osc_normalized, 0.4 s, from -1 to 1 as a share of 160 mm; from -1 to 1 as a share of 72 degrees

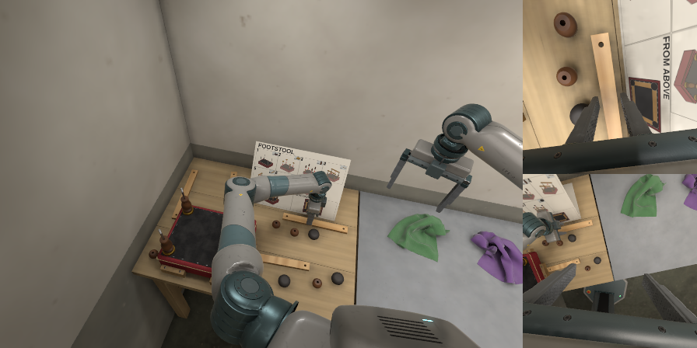R 602 31 516, 0 0 -100, 0 -100 0, 128. L 662 319 40, 0 0 -100, 93 36 0, 41. Base. Camera -55 121 1176, 54 35 -76, 57 -82 3

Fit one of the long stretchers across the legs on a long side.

[0.000, 0.000, 0.000, 0.000, 0.000, 0.000, -1.00, 0.000, -0.013, -0.092, 0.000, 0.000, 0.000, 0.36, 0.000, 0.000, 0.000]
